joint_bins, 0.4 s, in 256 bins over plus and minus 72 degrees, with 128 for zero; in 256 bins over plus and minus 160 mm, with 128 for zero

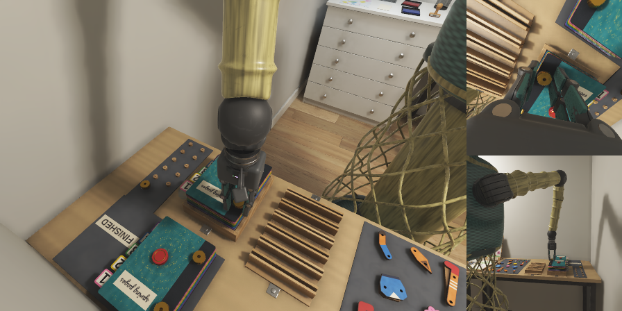R joints 113 2 21 102 -58 -24 17, 679 -54 901, -1 0 -100, 71 -70 0, 31. Torso joints 844. Base. Camera 834 220 1375, -31 -62 -72, -91 42 3

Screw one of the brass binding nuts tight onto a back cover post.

123 139 139 128 108 117 55 72 129 128 128 128
